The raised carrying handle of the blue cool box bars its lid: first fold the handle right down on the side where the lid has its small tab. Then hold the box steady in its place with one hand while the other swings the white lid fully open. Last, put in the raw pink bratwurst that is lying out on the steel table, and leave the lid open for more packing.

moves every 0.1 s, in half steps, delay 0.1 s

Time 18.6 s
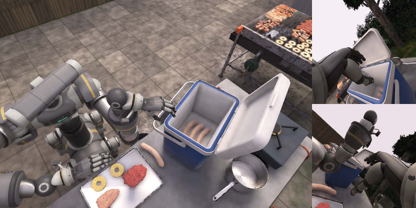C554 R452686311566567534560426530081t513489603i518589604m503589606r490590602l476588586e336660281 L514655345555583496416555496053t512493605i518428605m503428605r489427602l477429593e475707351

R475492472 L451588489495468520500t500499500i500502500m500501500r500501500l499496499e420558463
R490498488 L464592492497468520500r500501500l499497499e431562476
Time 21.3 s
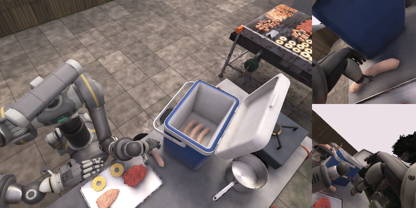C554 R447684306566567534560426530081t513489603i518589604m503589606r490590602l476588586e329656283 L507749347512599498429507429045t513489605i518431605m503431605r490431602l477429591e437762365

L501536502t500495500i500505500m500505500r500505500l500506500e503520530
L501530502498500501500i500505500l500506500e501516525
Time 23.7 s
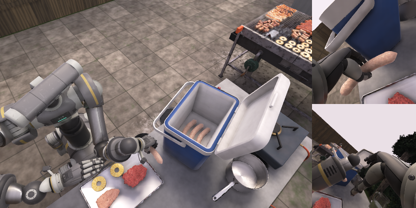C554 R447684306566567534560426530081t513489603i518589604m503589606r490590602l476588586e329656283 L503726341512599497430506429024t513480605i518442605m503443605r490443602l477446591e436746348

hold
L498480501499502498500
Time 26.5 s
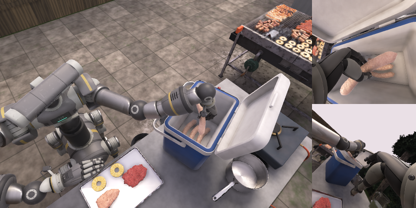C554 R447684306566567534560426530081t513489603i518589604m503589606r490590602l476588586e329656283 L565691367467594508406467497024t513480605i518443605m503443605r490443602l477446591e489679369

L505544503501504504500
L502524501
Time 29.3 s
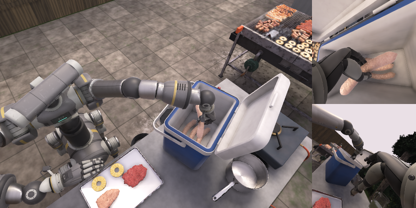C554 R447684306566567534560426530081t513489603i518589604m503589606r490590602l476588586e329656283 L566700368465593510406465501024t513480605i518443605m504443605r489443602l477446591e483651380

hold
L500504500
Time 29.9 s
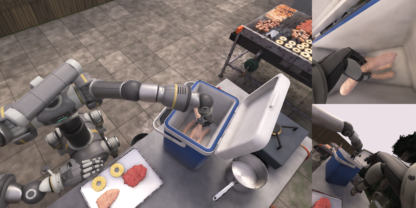C554 R447684306566567534560426530081t513489603i518589604m503589606r490590602l476588586e329656283 L565709369462592511408462500024t513480605i518443605m504443605r489443602l477446591e483653377

L492590507502498508500e506550463
L492578509502498508500e506550471
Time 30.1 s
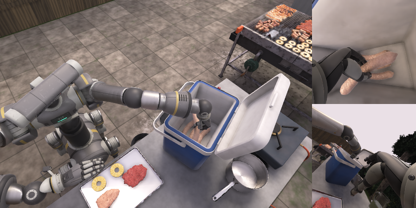C554 R447684306566567534560426530081t513489603i518589604m503589606r490590602l476588586e329656283 L564722369458590512409458499024t513480605i518443605m504443605r490443602l477446591e484662371

L493562506e506544477
L497548503501500504500e504536484
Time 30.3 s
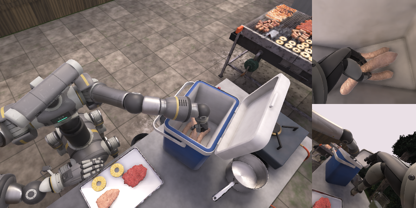C554 R447684306566567534560426530081t513489603i518589604m503589606r490590602l476588586e329656283 L563728370456589512410456498024t513480605i518443605m504443605r490442602l477446591e484664369

L496524501
L499508502501500502500
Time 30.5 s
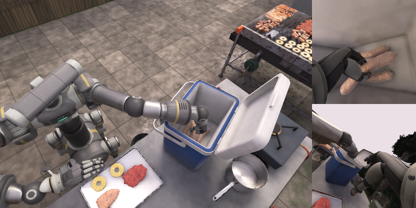C554 R447684306566567534560426530081t513489603i518589604m503589606r490590602l476588586e329656283 L563732370455589512411455498024t513480605i518443605m504443605r490442602l477446591e485668367

hold
hold
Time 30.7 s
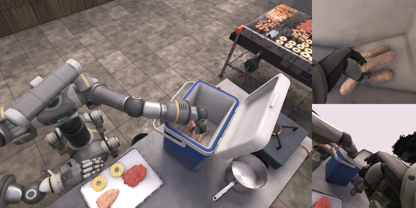C554 R447684306566567534560426530081t513489603i518589604m503589606r490590602l476588586e329656283 L563732371455588513411455498024t513480605i518443605m504443605r490442602l477446591e485669367

Lt500490497i499505499m500503499
Lt500497500i500502500m500501500r500501500
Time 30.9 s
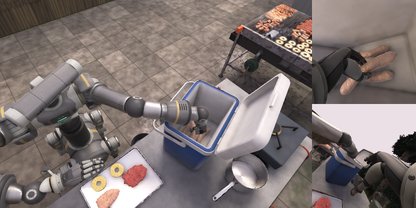C554 R447684306566567534560426530081t513489603i518589604m503589606r490590602l476588586e329656283 L563733371455588513411455498024t513480605i518443605m504443605r490442602l477446591e485670367

L498498501t500501500i500499500m500499500r500499500
Ll500499500
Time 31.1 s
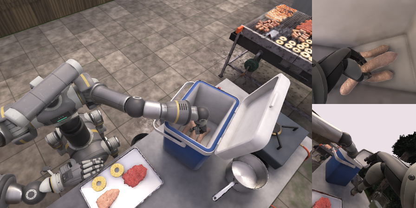C554 R447684306566567534560426530081t513489603i518589604m503589606r490590602l476588586e329656283 L563733371455588513411455498026t513481605i518442605m504442605r490442602l477446591e485669367

Li500499500m500499500r500499500l500498500
Lt500501500i500499500m500499500r500499500
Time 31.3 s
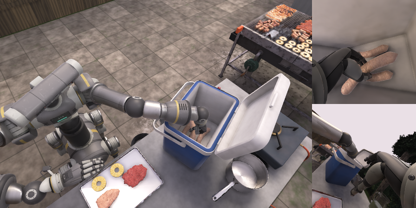C554 R447684306566567534560426530081t513489603i518589604m503589606r490590602l476588586e329656283 L562733371455588513411455498027t513481605i518441605m504441605r490441602l477445591e485669367

Lt500504500i500497500m500497500r500496500l500494500
Lt500507500i500493500m500493500r500492500l500488500
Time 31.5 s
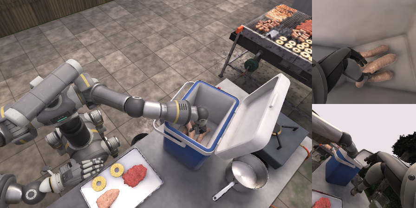C554 R447684306566567534560426530081t513489603i518589604m503589606r490590602l476588586e329656283 L562732371455588513411455498028t513481605i518441605m504441605r490441602l477444591e485669367

Lt500505500
hold
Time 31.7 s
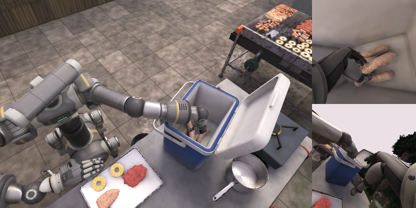C554 R447684306566567534560426530081t513489603i518589604m503589606r490590602l476588586e329656283 L562732371455588513411455498036t513486605i518436605m504437605r490436602l477436592e485669367

Li500499500
hold
L500498500t500501500i500499500m500499500l500499500
L500484500t500504500i500496500m500496500r500496500l500496500
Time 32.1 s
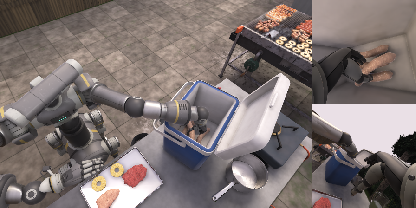C554 R447684306566567534560426530081t513489603i518589604m503589606r490590602l476588586e329656283 L562732371455588513411455498040t513487605i518434605m504434605r490433602l477432592e485669367

L498466501
L496446499
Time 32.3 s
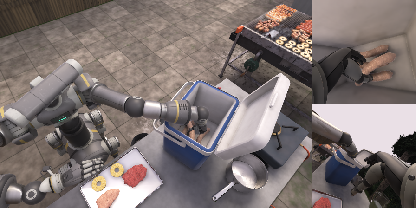C554 R447684306566567534560426530081t513489603i518589604m503589606r490590602l476588586e329656283 L562731371455588513411455498043t513488605i518433605m504433605r490433602l477431592e485669367

L494432500
L494424502
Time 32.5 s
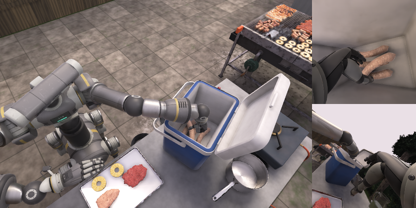C554 R447684306566567534560426530081t513489603i518589604m503589606r490590602l476588586e329656283 L562726371455588513411455498047t513491605i518431605m504431605r490430602l477429592e484666367

L492422502e489462514
L490416501e490460515
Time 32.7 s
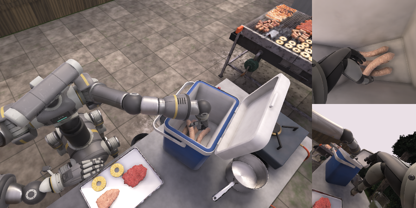C554 R447684306566567534560426530081t513489603i518589604m503589606r490590602l476588586e329656283 L561718371455588513411455498048t513491605i518430605m504430605r490430602l477429592e483663368

L488412501e490464515
L486408502e490466517
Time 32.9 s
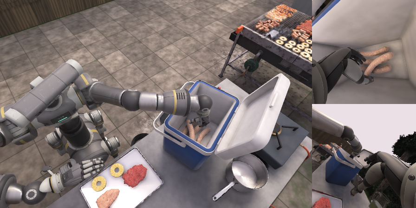C554 R447684306566567534560426530081t513489603i518589604m503589606r490590602l476588586e329656283 L560709371455588512411455498048t513491605i518430605m504430605r490430602l477429592e482659370

L483404505t500501500i500499500m500499500r500499500l500498500e490470515
L476404509t500505500i500495500m500495500r500495500e485468513
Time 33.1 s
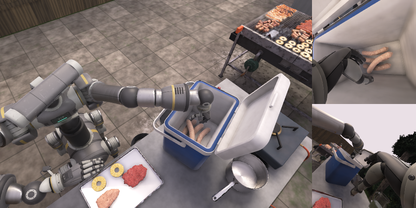C554 R447684306566567534560426530081t513489603i518589604m503589606r490590602l476588586e329656283 L558696371455588513411455498048t513491605i518430605m504430605r490430602l477428592e480653372

L470406511t500508500i500492500m500492500r500492500l499493499e484462515
L463408517t500511500i500490500m500490500r500490500l499491497e476462511
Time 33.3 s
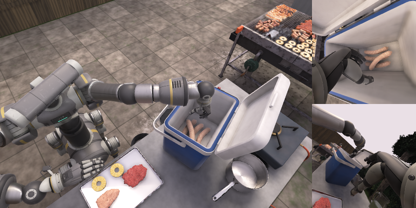C554 R447684306566567534560426530081t513489603i518589604m503589606r490590602l476588586e329656283 L556688372455588513411455498051t513492605i518429605m504429605r490428602l477427592e479651373

L460410520t500511500i500489500m500489500r500490500l500490496e475466507
L460418520t500511499i500492500m500489500r500489500l500493496
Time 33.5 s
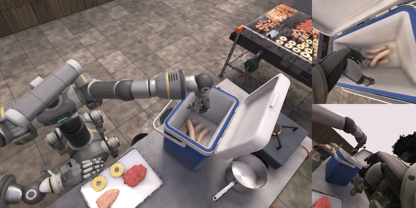C554 R447684306566567534560426530081t513489603i518589604m503589606r490590602l476588586e329656283 L553678374455588513411455498063t513499605i518422605m504423605r490422603l476421590e476647374

L463424517t500508499i500495500m500491500r500492500l500494497
L471440515i500496499l499495497
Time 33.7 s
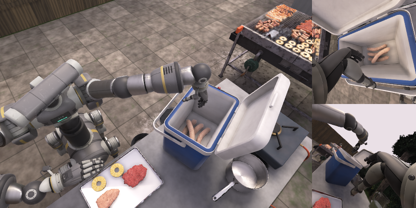C554 R447684306566567534560426530081t513489603i518589604m503589606r490590602l476588586e329656283 L547667376455588513411455498080t513507604i518414605m504414605r490413603l477416588e472642376

L480460510
L491480505
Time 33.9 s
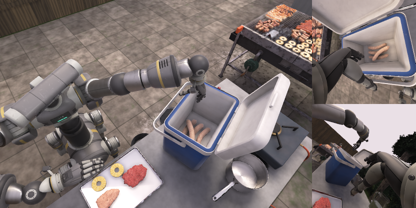C554 R447684306566567534560426530081t513489603i518589604m503589606r490590602l476588586e329656283 L545662378455588512411455498080t513510603i518413605m504411605r489411603l477414587e472641376

hold
hold
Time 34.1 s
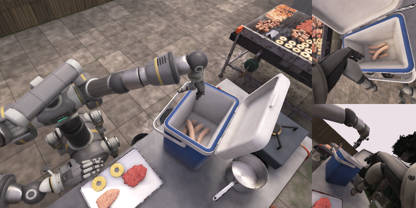C554 R447684306566567534560426530081t513489603i518589604m503589606r490590602l476588586e329656283 L543659378455588513411455498080t513510603i518413605m504410605r489410603l477414587e471640377

hold
hold
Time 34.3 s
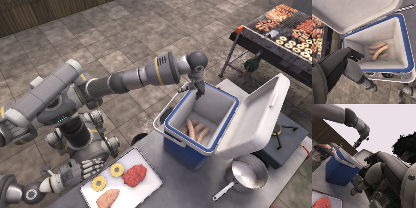C554 R447684306566567534560426530081t513489603i518589604m503589606r490590602l476588586e329656283 L544659378455588513411455498080t513510603i518413605m504410605r489410603l477414587e471640377

hold
hold
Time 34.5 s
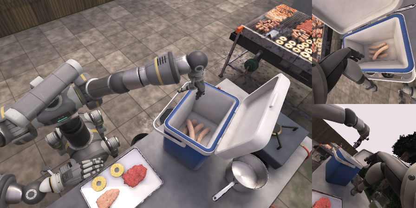C554 R447684306566567534560426530081t513489603i518589604m503589606r490590602l476588586e329656283 L543659378455588513411455498080t513510603i518413605m504410605r489410603l477414587e471640377

hold
hold
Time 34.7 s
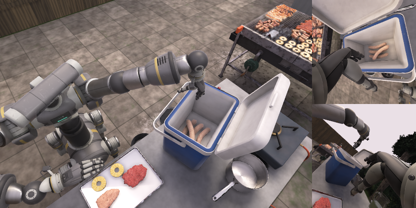C554 R447684306566567534560426530081t513489603i518589604m503589606r490590602l476588586e329656283 L544659378455588513411455498080t513510603i518413605m504410605r489410603l477414587e471640377

hold
hold
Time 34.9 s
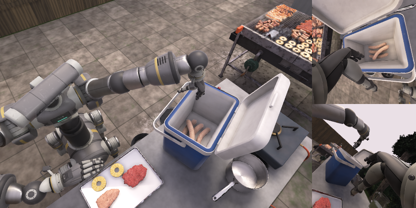C554 R447684306566567534560426530081t513489603i518589604m503589606r490590602l476588586e329656283 L543659378455588513411455498080t513510603i518413605m504410605r489410603l477414587e471640377

hold
hold
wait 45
done
